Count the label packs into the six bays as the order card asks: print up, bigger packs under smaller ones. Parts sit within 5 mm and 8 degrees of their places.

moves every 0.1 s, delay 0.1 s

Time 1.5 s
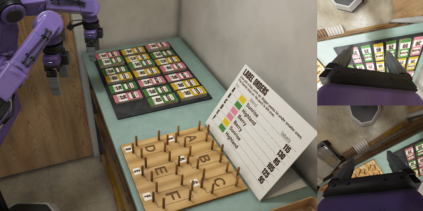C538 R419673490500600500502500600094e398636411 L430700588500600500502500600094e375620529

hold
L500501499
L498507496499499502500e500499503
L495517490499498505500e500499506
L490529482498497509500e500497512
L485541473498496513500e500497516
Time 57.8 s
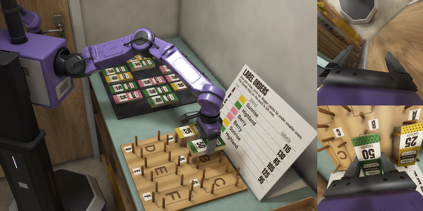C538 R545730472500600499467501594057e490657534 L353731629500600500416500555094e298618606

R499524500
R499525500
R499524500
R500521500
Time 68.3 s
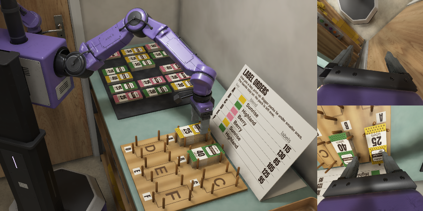C538 R540724498501600499467501594069e484645553 L353731629500600500416500555094e298618606

R484502576e470489552
R483502576e468491548
R483501575e466493545
R483501575e464495542
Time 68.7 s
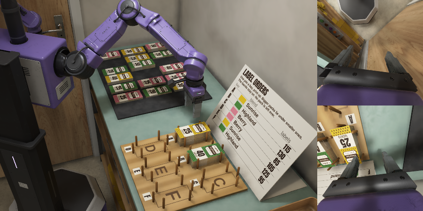C538 R534725524501600499467501594069e472641574 L353731629500600500416500555094e298618606

R484502575e463496539
R484502576e463498536
R484502575e462499533
R484502575e462501529
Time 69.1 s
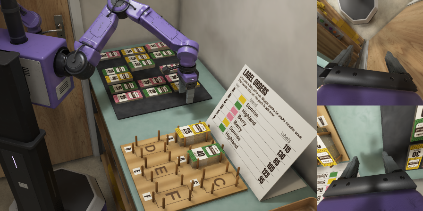C538 R529725548500600499467501594069e460640586 L353731629500600500416500555094e298618606

R484502575e463503526
R484501576e464504524
R484501575
R484501575
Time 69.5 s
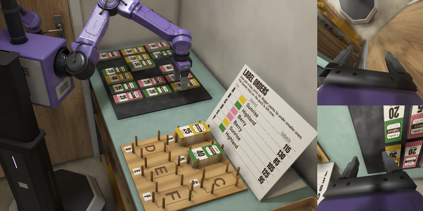C538 R524725572500600499467501594069e448641595 L353731629500600500416500555094e298618606

R484502575e471506516
R484502576e474509515
R484502576e477511515
R484501576e481511513
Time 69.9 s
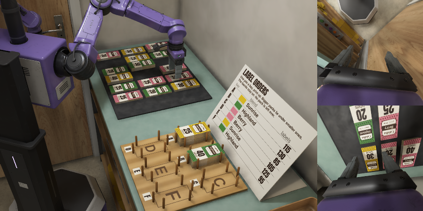C538 R520726593500600499467501594069e442643599 L353731629500600500416500555094e298618606

R484501575
R484501575
R484502574
R484501575e496516510
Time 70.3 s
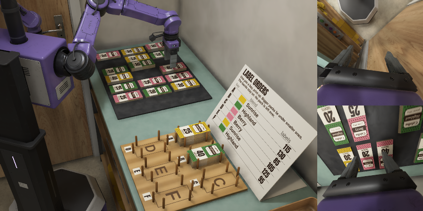C538 R515726620500600499467501594069e436647603 L353731629500600500416500555094e298618606

R484502574
R484502575
R484504574
R485507573
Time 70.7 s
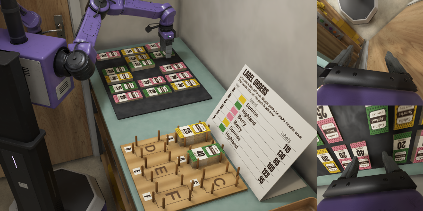C538 R510727641500600499467501594069e436652606 L353731629500600500416500555094e298618606

R486513569
R487520561
R491524545e518535507
R495524528
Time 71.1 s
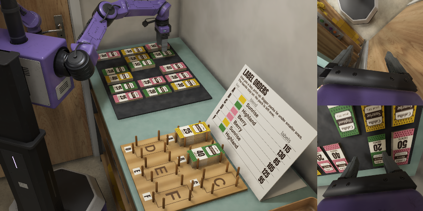C538 R505732664500600499467501594069e444664609 L353731629500600500416500555094e298618606

R498518513
R500511505
R501505501
hold
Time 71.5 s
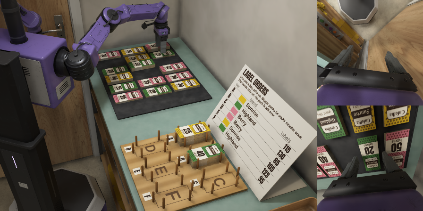C538 R504737668500600499467501594069e446668609 L353731629500600500416500555094e298617606

hold
hold
R499505499
R499510499
R499515499
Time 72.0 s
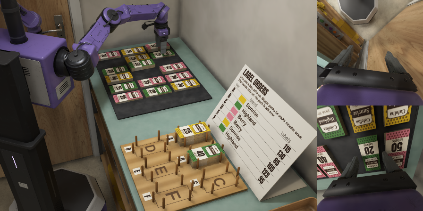C538 R505738667500600500467500594069e446669610 L353731629500600500416500555094e298617606

R499516500
R500516500
R500515500
R500512500
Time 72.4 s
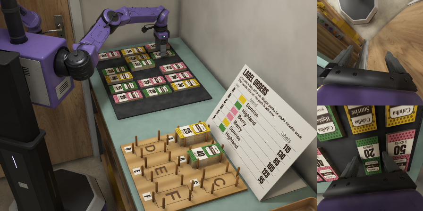C538 R504743667500600499467500594069e446671610 L353731629500600500416500555094e298617606

R500508499
hold
hold
hold
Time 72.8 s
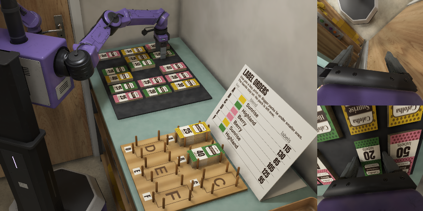C538 R504746667500600499467500594069e446672610 L353731629500600500416500555094e298617606

R500500500500500500460
R500500500500500500460
R500500500500500500490
R500500500500500500490
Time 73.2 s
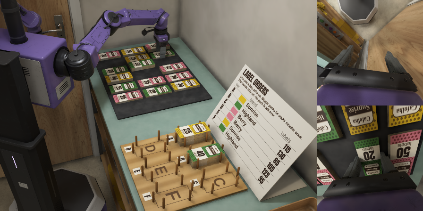C538 R504746667500600500467500594057e446672610 L353731629500600500416500555094e298617606

R500499500500500500490
R500490500
R500479499
R501463493
R502453484e488470495
R506451469
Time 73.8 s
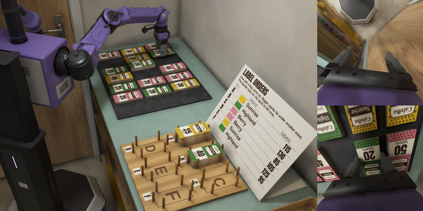C538 R505739666500600500467500594057e444666609 L353731629500600500416500555094e298618606

R508456454
R512468441
R513479433499500500500e479468490
R514490429e483475491
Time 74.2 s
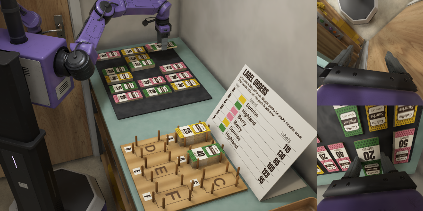C538 R507725653500600500467500594057e438654606 L353731629500600500416500555094e298618606

R514496428e487481492
R514498428
R514499428
R514500428e501486491
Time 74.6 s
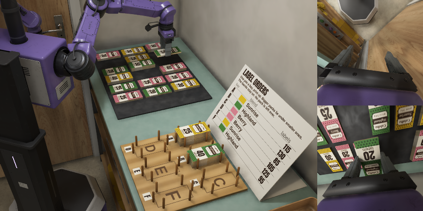C538 R512724630500600500467500594057e434647603 L353731629500600500416500555094e298618606

R514500427e505488491
R514500428e508489491
R514500428e512490490
R514500428e516490489
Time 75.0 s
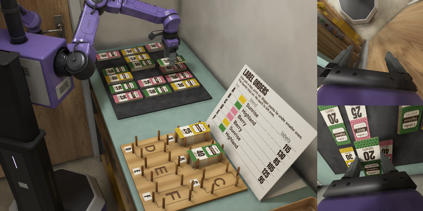C538 R516724607500600500467500594057e437643600 L353731629500600500416500555094e298618606

R514500428e519491488
R514500428e522492487
R514500428e525493486
R514500429e527494484
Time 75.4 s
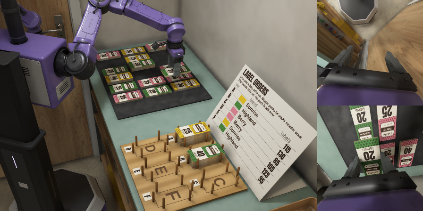C538 R520724587500600500466500594057e441641597 L353731629500600500416500555094e298618606

R514500429e530495482
R514500429e532496480
R514499428e533497478
R514499429e535498475
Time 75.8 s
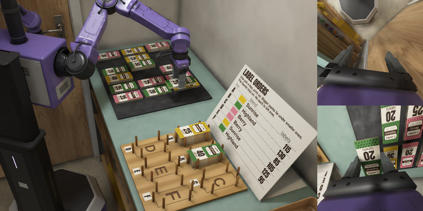C538 R525724562500600500467500594057e453639590 L353731629500600500416500555094e298618606

R514499429e535499472
R514500429e536500469
R514500428e536502466
R514500428e535504463
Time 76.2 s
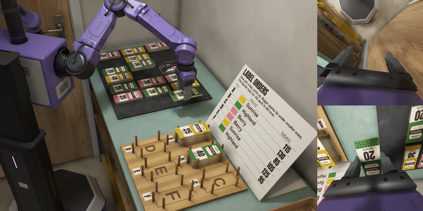C538 R529723539500600500467500594057e465638580 L353731629500600500416500555094e298618606

R514500428e534505461
R514499429e532507458
R514499429e531509455
R514499429e529511453
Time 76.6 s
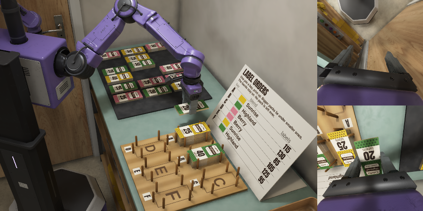C538 R534723516499600500467500594057e476640566 L353731629500600500416500555094e298618606

R514500429e527514450
R514500429e525517448
R515501429e522520446
R514503433e519522447
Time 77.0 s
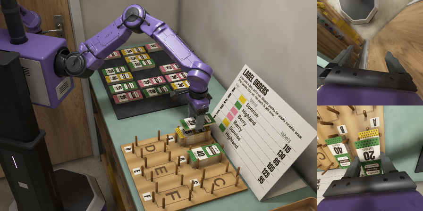C538 R538724493499600500467500594057e484645550 L353731629500600500416500555094e298618606

R513505439e516524450
R510508453
R507509467
R505508482
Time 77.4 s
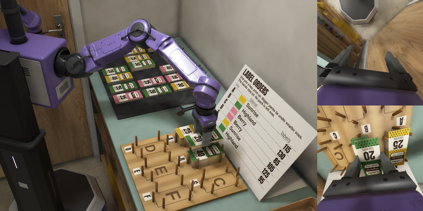C538 R541725476499600500467500594057e488651537 L353731628500600500416500555094e298618606

R503505492
hold
hold
hold
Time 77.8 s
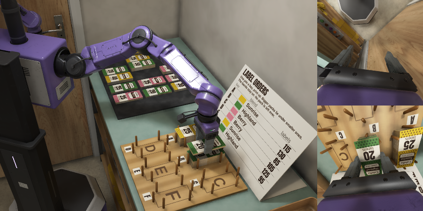C538 R543727471500600499466501594057e489654534 L353731629500600500416500555094e298618606

R500503500
R500507500
R500513500
R501517500
R501518501
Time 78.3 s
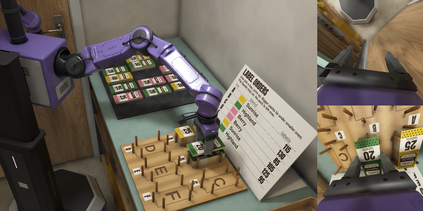C538 R543729471500600499467501594057e489654533 L353731629500600500416500555094e298618606

R500516501
R500511500
R499507500500500500512
hold
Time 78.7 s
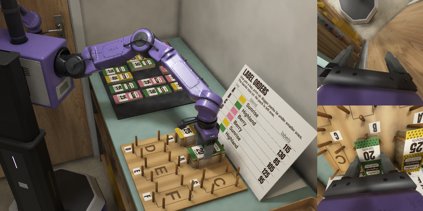C538 R543735471500600499467501594057e490656533 L353731629500600500416500555094e298618606

hold
hold
R500498500
R500490501
